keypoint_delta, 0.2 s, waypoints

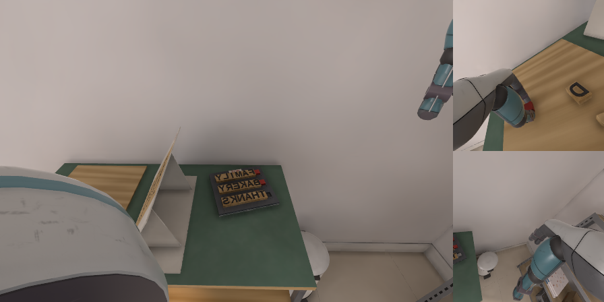R 325 120 302, 0 100 0, 75 0 66, 119, tips 21 -14 152, 30 130 154, 6 130 155. L -628 640 509, -1 100 2, 5 2 -100, 6, tips 21 -40 153, 23 -79 155, 9 -54 85. Base. Camera 1494, 0 60 80, 100 0 0

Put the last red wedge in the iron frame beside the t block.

R500499499499501500499501500t500500500m500500500 L501480500498500507498501494t501492498i501509498m500500494 B500500500
